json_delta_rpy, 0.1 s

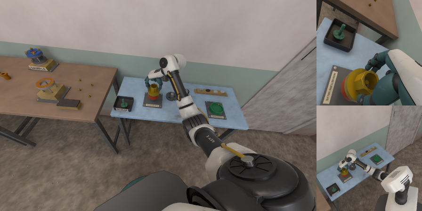R 597 -323 126, 0 -1 -100, 78 63 -1, 52, tips 15 13 124, 24 80 126, 6 80 125, -10 41 66, -22 39 60. Base. Head -30 45. Camera 137 -45 656, 49 -35 -80, -49 -87 8

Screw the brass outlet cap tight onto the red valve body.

{"arm": {"rotation": {"roll": 0.1, "pitch": 0.0, "yaw": 10.5}, "grip": 0.54}}
